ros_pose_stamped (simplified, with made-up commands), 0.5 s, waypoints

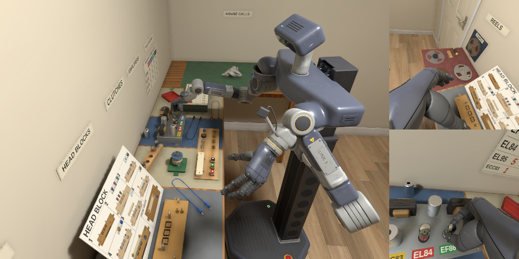R 515 -420 88, 16 23 -96, 77 -64 -3, 6, tips 16 31 124, 16 60 125, 7 45 63, -10 43 56, -22 42 51. L 374 395 418, 67 -37 -65, -28 -93 23, 96, tips 15 12 123, 21 -106 124, 4 -106 125, -13 -107 122, -28 -104 102. Base. Camera 514 922 972, -7 -80 -59, -100 9 -1
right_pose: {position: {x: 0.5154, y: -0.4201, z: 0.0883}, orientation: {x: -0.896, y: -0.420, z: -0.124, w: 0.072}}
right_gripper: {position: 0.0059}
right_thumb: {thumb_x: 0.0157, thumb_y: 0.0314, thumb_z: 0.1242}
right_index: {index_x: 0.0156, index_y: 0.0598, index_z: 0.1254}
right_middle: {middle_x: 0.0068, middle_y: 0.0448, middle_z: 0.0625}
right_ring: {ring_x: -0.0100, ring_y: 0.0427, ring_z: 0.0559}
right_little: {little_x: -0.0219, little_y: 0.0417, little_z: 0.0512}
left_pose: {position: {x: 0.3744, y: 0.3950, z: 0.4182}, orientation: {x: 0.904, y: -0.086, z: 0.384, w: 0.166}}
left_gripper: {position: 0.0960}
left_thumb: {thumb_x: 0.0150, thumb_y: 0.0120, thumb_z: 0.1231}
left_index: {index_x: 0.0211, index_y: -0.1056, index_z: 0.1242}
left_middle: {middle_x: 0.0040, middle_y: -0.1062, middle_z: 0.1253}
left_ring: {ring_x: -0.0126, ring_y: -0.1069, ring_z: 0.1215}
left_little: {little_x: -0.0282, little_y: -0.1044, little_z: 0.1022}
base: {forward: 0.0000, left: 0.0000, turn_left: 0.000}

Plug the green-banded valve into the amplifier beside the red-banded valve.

right_pose: {position: {x: 0.5133, y: -0.4176, z: 0.0714}, orientation: {x: -0.897, y: -0.420, z: -0.120, w: 0.075}}
right_gripper: {position: 0.0000}
right_thumb: {thumb_x: 0.0185, thumb_y: 0.0602, thumb_z: 0.1120}
right_index: {index_x: 0.0216, index_y: 0.0308, index_z: 0.1114}
right_middle: {middle_x: 0.0068, middle_y: 0.0446, middle_z: 0.0627}
right_ring: {ring_x: -0.0101, ring_y: 0.0423, ring_z: 0.0560}
right_little: {little_x: -0.0211, little_y: 0.0409, little_z: 0.0513}
left_pose: {position: {x: 0.3759, y: 0.3948, z: 0.4177}, orientation: {x: 0.904, y: -0.086, z: 0.384, w: 0.167}}
base: {forward: -0.0005, left: -0.0002, turn_left: 0.000}
